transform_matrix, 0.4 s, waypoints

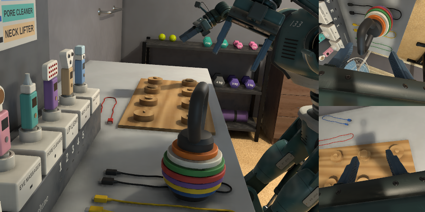R 454 -354 246, 79 6 -61, 8 -100 0, 60. L 387 463 308, 40 28 -87, -90 29 -32, 80. Base. Camera 554 1247 434, -1 -95 -30, -100 -1 6
right matrix: 0.608 0.082 0.789 0.454 0.050 -0.997 0.065 -0.354 0.792 0.000 -0.610 0.246; gripper: 0.060
left matrix: -0.158 -0.902 0.401 0.387 -0.915 0.287 0.285 0.463 -0.372 -0.322 -0.871 0.308; gripper: 0.080
base: 0.000 0.000 0.000

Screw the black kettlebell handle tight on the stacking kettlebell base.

right matrix: 0.608 0.081 0.789 0.454 0.050 -0.997 0.065 -0.354 0.792 0.000 -0.610 0.246
left matrix: -0.128 -0.877 0.464 0.373 -0.896 0.303 0.326 0.452 -0.426 -0.374 -0.824 0.312
